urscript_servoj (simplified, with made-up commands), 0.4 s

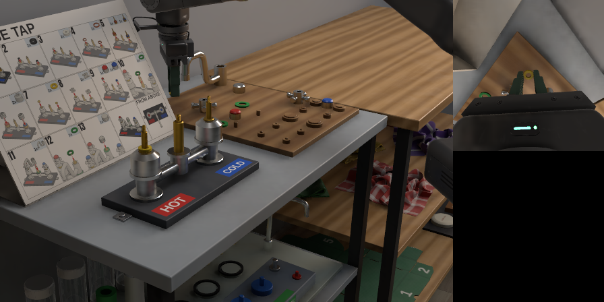R joints -54 74 29 0 77 -37, 550 560 52, 0 0 -100, 100 1 0, 21. Torso joints 476. Base. Camera -925 768 546, 89 -20 -40, -21 -98 1
servoj([-0.9402, 1.2856, 0.5065, -0.0028, 1.3467, -0.6375])
rq_move(206)
set_torso([0.476])
set_base([0.000, 0.000, 0.0000])

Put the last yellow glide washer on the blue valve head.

servoj([-1.0305, 1.0788, 0.7884, -0.0041, 1.2710, -0.3165])
rq_move(219)
set_base([0.000, 0.000, 0.0001])
